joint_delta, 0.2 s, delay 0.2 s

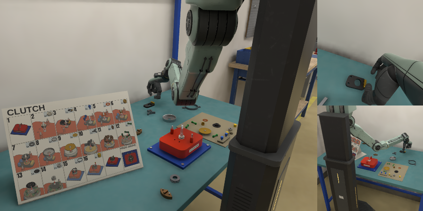R joints 47 36 66 23 -70 -26, 635 -453 48, 7 10 -99, 94 -35 3, 21, tips 22 28 129, 22 84 130, 8 53 89, -13 48 79. Torso joints 681. Base. Camera -231 635 587, 56 -73 -39, -79 -61 3

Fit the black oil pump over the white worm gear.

R514537405570496360501t500500500i500500500m500500500r500500500 B500500500
